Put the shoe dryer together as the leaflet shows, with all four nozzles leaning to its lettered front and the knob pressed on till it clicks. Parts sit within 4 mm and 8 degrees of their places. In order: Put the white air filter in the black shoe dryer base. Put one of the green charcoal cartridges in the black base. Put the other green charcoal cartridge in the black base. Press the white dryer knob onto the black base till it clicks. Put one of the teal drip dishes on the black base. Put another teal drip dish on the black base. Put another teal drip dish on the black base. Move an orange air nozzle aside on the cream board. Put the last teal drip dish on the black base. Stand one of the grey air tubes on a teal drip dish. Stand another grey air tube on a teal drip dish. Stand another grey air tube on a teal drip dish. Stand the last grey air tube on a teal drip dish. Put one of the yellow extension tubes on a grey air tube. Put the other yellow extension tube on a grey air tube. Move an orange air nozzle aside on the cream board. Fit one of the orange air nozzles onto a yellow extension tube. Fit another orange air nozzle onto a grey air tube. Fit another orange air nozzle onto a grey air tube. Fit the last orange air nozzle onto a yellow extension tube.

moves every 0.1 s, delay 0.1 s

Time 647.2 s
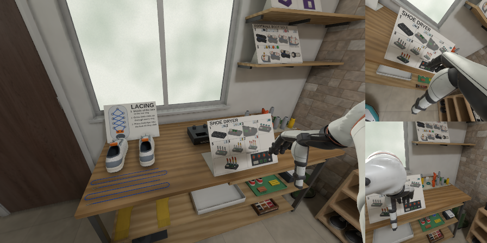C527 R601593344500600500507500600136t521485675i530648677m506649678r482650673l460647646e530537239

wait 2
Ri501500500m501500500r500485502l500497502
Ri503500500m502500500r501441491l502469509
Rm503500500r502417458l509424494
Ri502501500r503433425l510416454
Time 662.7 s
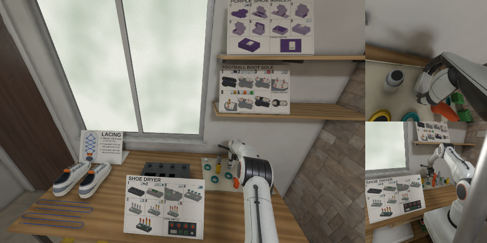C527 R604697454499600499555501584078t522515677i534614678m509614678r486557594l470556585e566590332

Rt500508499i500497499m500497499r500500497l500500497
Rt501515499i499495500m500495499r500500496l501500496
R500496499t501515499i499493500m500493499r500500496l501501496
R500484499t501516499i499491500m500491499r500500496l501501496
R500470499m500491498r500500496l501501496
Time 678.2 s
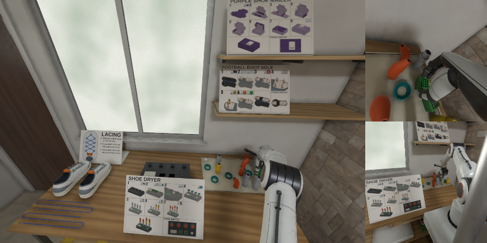C527 R649697433500600499574501567043t522531677i534590678m509601678r486558594l470556584e583589324

Rt500502500i499500500
Rt500508499i499498499m500497499r500500498l500500499
Rt501514497i499496498m500494498r500500496l500500496
Rt501516497i499493498m500493498r500500496l501500496
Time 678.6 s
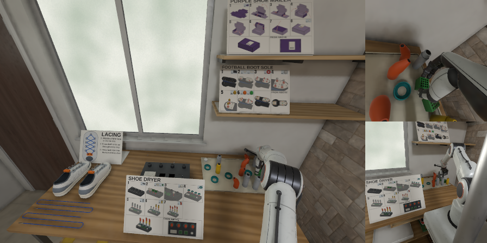C527 R649697433500600499574501567039t521534676i533590678m509598677r486557592l470556583e583589324

R499497499i499492498r500500496l501501496
R499485499i499490498m500494499r500500496l501501496
R499471499r500501496
R497457499t501514497r500501496l500501497
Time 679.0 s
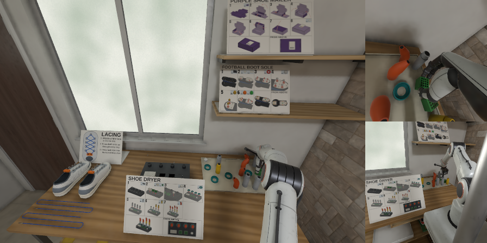C527 R649693433500600500574500567038t522534676i534589678m509597677r486557587l470557578e583588324

R493451498r500501496l500501497
R484453498500499500500
R472461497r499501496l500501497
R458472496500498501500
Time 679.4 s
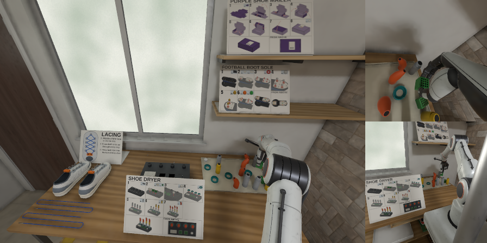C527 R644674433500600500573500568038t522534676i534589678m509597678r486558583l470558575e580577320

R446480495500497501500
R440489494500497501500r500502499l500501499
R437493493500497501500
R435494493500496502500
